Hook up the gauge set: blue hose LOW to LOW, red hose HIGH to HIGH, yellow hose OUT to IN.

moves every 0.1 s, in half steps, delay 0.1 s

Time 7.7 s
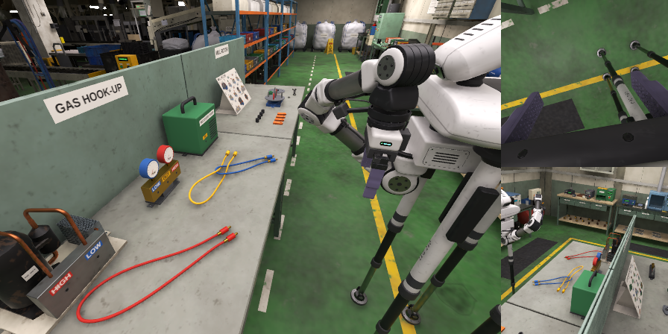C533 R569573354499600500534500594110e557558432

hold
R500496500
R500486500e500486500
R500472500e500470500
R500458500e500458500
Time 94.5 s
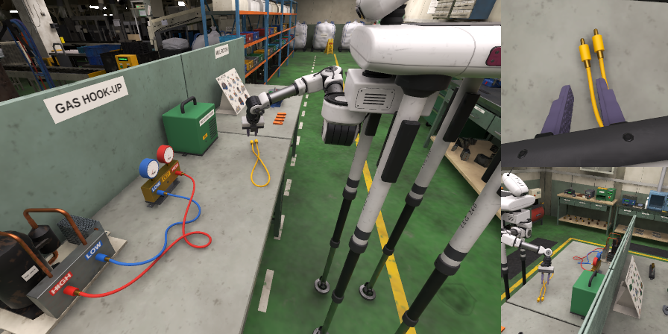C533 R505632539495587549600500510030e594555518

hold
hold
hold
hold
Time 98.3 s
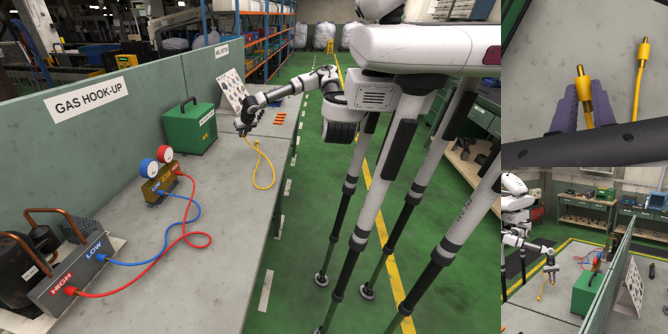C533 R489630529476586545588500547018e587554520

R446494399500474500500e444504503
R446494399500474500500
R446494399500474500500
R446496399498476501500
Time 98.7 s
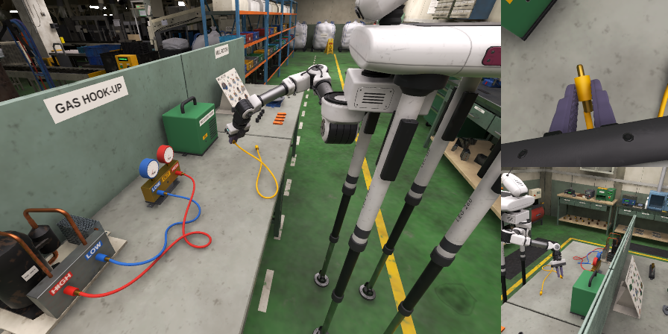C533 R479628510469586540579500561018e577554521

R446498399497476499500
R446498399499476498500
R445498402500478500500
R444498400499478503500e418510479
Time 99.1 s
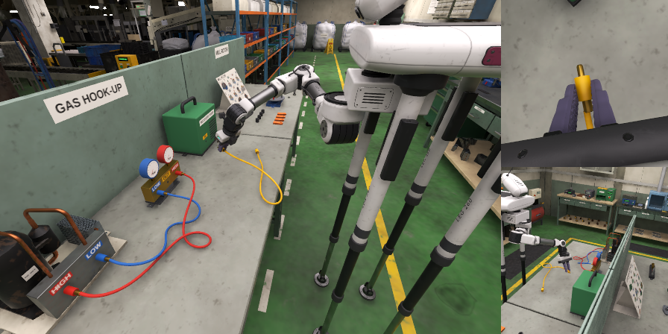C533 R467628489463587533566500575018e561554519

R444500400498476501500e416512473
R445502402500476500500e418516471
R443506403500476500500e419518467
R439510404500476500500e419514460
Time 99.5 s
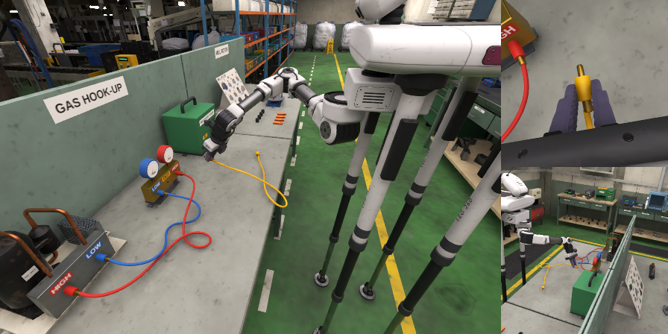C533 R455628467458587526553500585018e543556513

R436516407500478500500e419516454
R435522411501478502500
R433532420498478501500
R436538434498478501500
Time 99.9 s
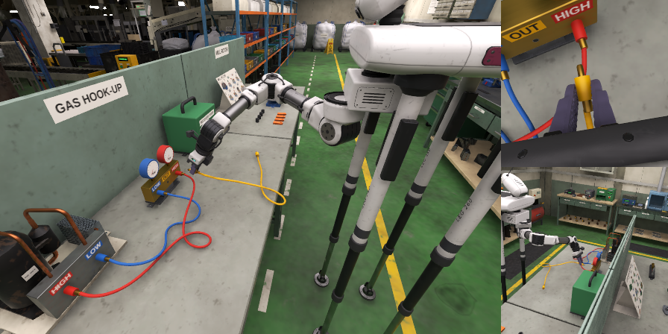C533 R441631447454587519538500593018e525560503

R447540456500484500500
R461536476501490502500
R481520491
hold
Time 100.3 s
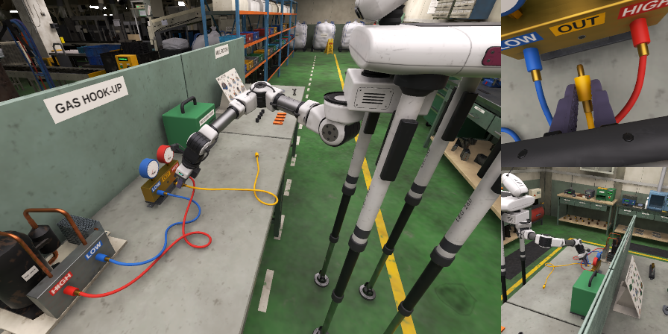C533 R430639437452587513526500596018e515566496

hold
R500500500500500500500
R499500503
R495500512
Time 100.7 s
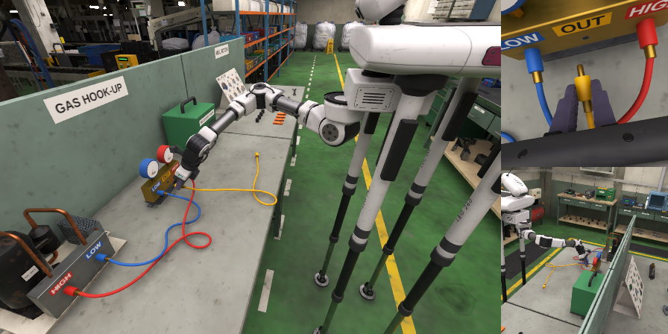C533 R429640437452587513526500597018e515567496

R492498521499500498500
R488498523
R483498520
R481500512
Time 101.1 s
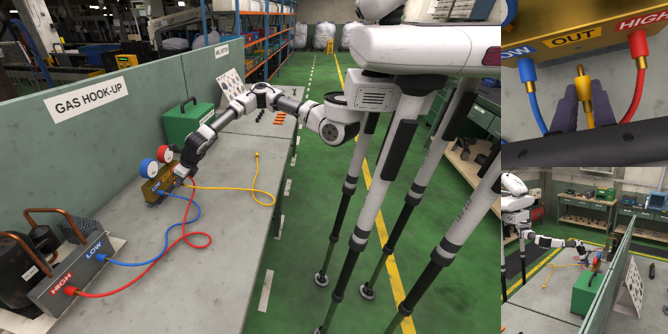C533 R427640441453587512526500597018e516567497

R481500506
R482500503
R485500505
R485500505
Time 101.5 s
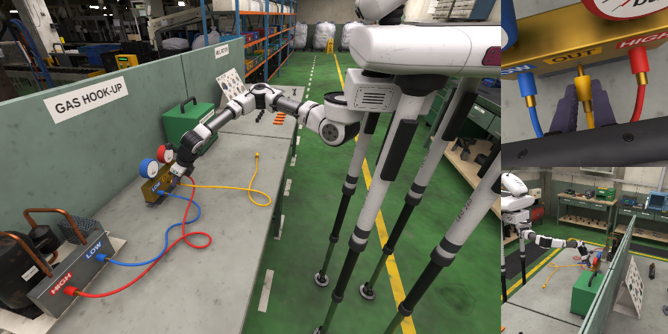C533 R423640442453587513526500597018e515567496

R487500504
R490500503
hold
hold
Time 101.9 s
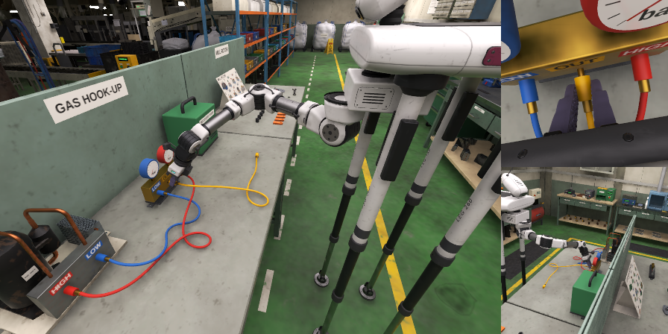C533 R422640442453587512525500597018e514568495

R491498505
R485498507
R481498506501500502500
R483498505
R481500508
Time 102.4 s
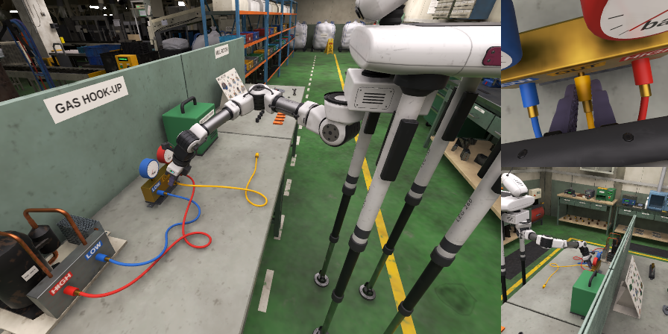C533 R420640443454588512525500597018e513568494

R480500508
R480500508
R483500505
hold
